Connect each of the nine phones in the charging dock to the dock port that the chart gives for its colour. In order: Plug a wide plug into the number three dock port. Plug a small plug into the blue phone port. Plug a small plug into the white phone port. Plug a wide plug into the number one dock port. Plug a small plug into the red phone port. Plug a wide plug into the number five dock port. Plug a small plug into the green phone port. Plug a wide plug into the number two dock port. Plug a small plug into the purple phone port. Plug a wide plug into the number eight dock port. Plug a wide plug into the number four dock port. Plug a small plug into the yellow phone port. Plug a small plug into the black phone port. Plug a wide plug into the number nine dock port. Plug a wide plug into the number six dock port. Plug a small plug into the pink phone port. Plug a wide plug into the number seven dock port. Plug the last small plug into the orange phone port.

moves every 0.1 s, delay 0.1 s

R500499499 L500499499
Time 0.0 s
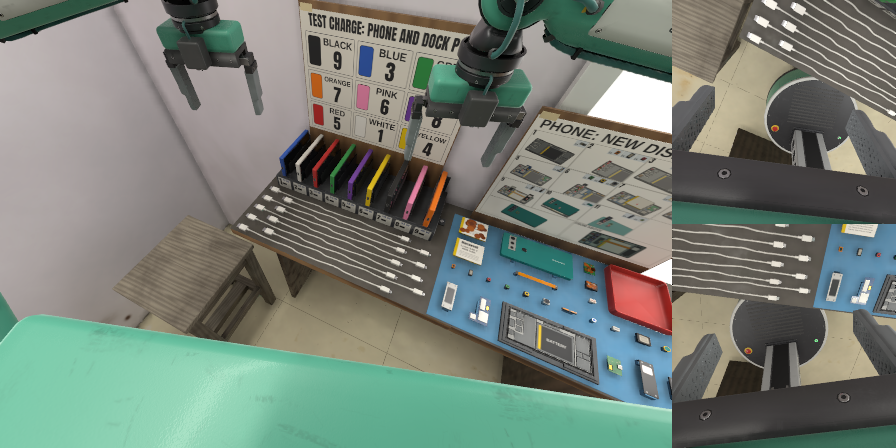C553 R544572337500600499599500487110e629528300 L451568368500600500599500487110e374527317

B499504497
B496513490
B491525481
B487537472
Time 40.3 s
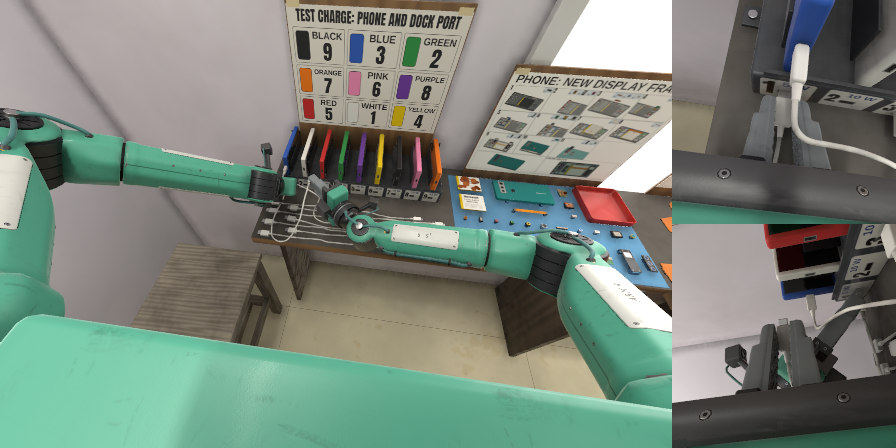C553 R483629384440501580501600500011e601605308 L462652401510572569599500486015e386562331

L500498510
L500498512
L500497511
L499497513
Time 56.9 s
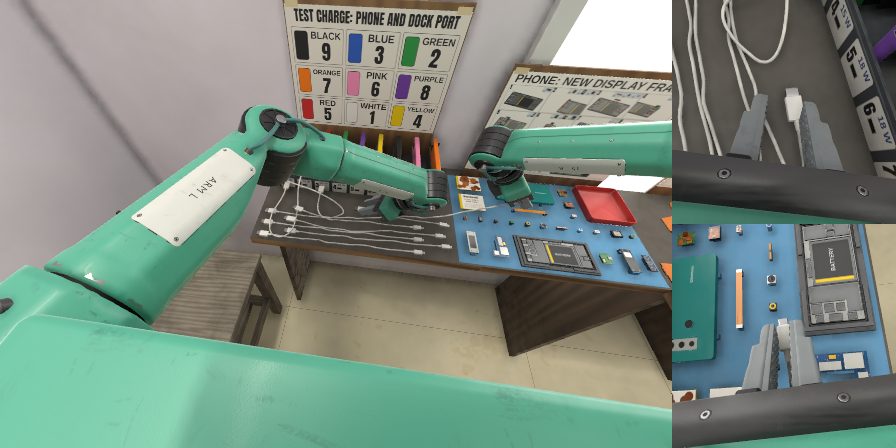C553 R618627361570571495493500400011e631541301 L519650378438571534548500588028e473567339

L496509510
L497510506500499499500
L498509502
L499506500500500500500
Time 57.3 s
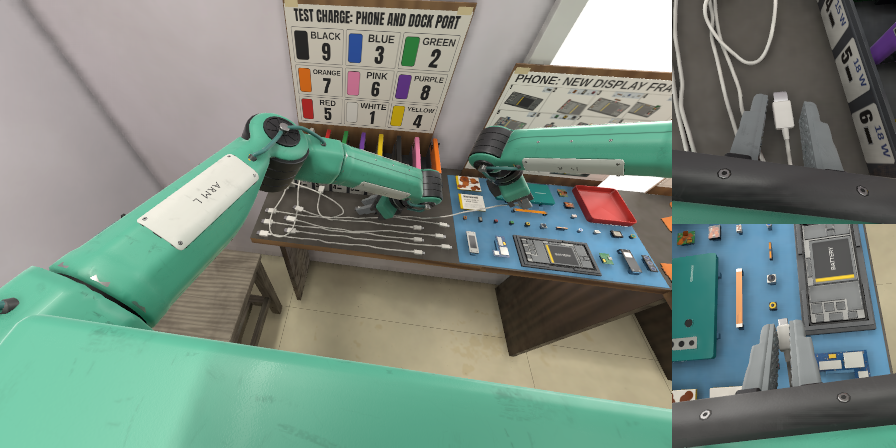C553 R618628361570571495493500400011e631541301 L518654382438571534547500588028e474570339

L499503499
hold
hold
L499499499
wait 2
L499499499500500500472
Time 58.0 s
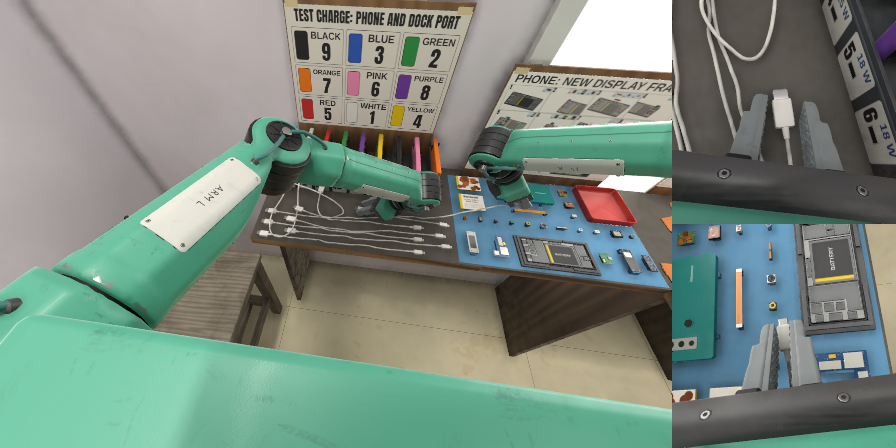C553 R618628361570571495493500400011e631541301 L518656382438571534548500588028e474571338

hold
hold
hold
R497498499500499501500 L499497499
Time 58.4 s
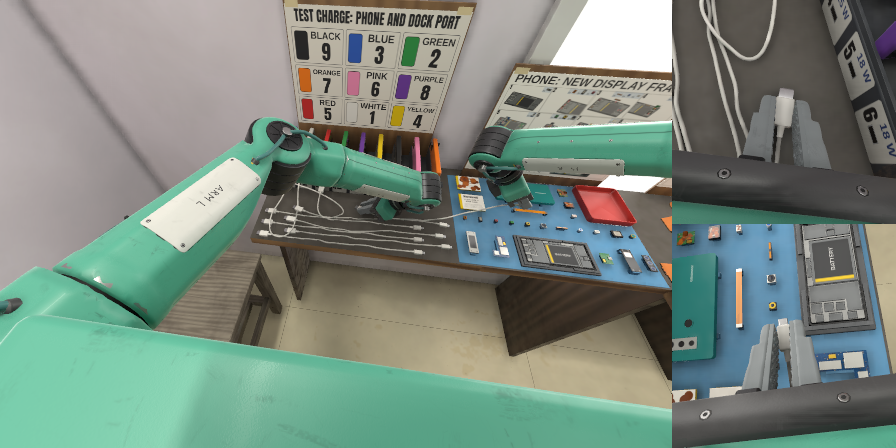C553 R618628361570571495493500400011e631541301 L518656382438571534548500588015e474571338

R493498498499498504500 L500494498500501500500
R485498498499495510500 L502487495500504500500
R477499498498493517500 L503480491500510500500
R472498498498491522500 L504475488500518500500
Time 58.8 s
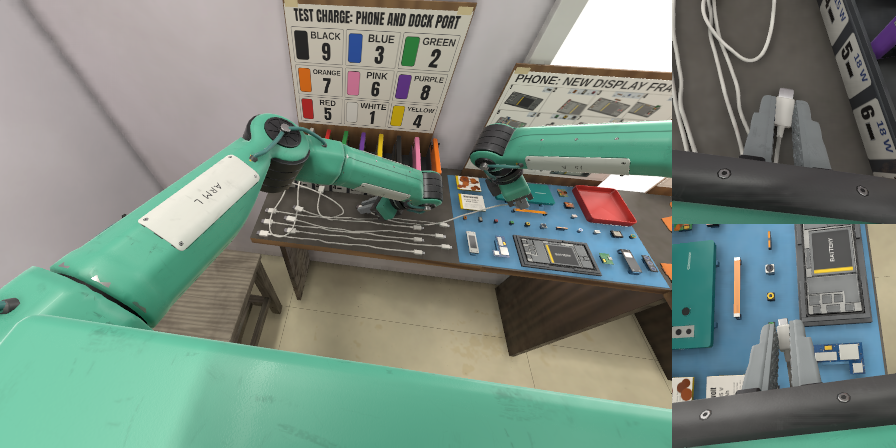C553 R615628361565576497497498400011e632540300 L519653381439571535550500586015e474569339

R468498499499488526500 L504473485500525500500
R466499499501486528500 L505472483500530500500
R466499499503485528500 L506472482500532500500
R466499500506484527500e519509476 L503475486500533500500
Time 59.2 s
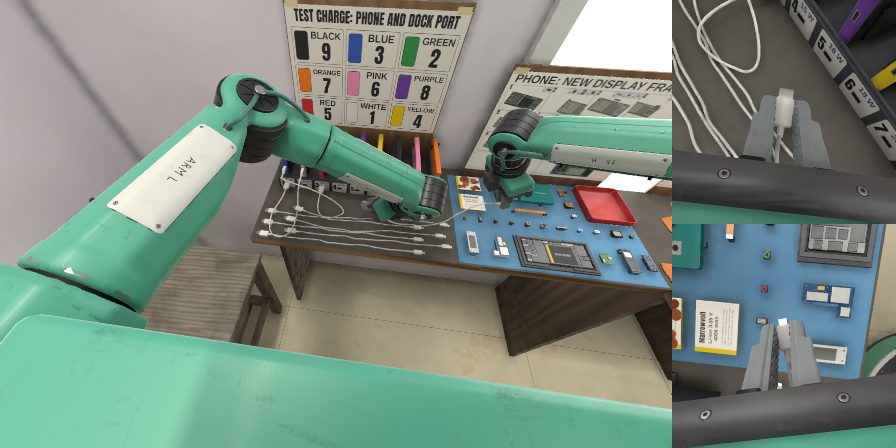C553 R602627361532595504515499401011e640542292 L521642375455571555578500563015e466555343

R466500500509482526500 L497480494500533500500
R466499502511480525500 L488487506499532500500
R466499503513480524500 L481496518499531500500
R466500505515480523500 L480506525500527500500
